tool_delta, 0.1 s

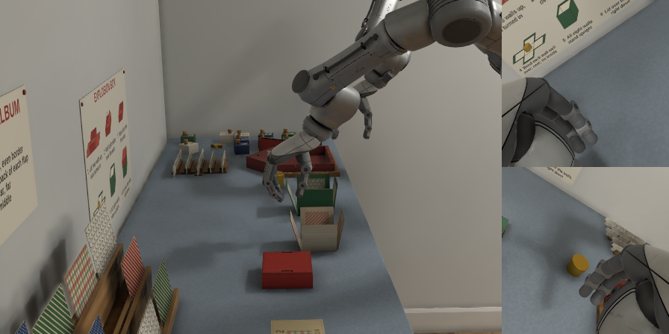R 252 438 1939, 1 100 0, -96 1 27, 67, tips 12 9 134, 25 92 135, 7 92 135, -12 93 131. L 71 479 1562, 4 100 8, 100 -4 -5, 24, tips 15 -31 134, 25 -71 136, 7 -71 136, -12 -71 131. Base. Camera 591, -1 26 97, 100 3 0

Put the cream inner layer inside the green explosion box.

R500500500500500500501t500500500i500500500r500500500 L470503512504490502500t500500501i500500500m500500500r500500500 B500500500
